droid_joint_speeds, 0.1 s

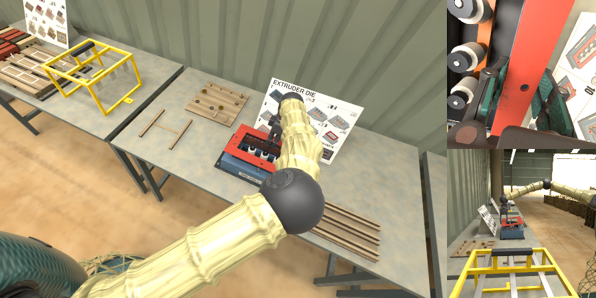R joints 118 43 33 67 -52 -67 -78, 887 -533 117, 1 5 -100, 99 -12 1, 42. Torso joints 650. Base. Camera 253 -478 863, 55 15 -82, 34 -94 5

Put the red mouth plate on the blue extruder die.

[-0.14, -0.07, 0.01, -0.18, 0.12, -0.18, -0.08, 0.71, 0.000, 0.002, 0.000, 0.01]
